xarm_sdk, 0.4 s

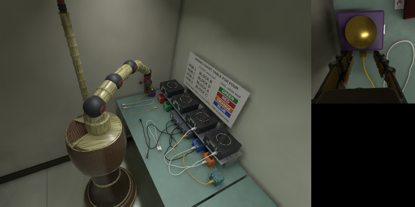R 553 626 43, 4 1 -100, 15 -99 0, 50. Base. Camera 124 -779 1164, 27 71 -65, 95 -30 7
arm.set_servo_cartesian([553.2, 625.9, 42.6, -179.8, -2.4, 8.3])
arm.set_gripper_position(323)
base.move(0.0, 0.0, 0.0)

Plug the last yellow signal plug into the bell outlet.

arm.set_servo_cartesian([551.2, 606.3, 74.3, -179.8, -2.5, 8.3])
base.move(0.1, 0.0, 0.0)
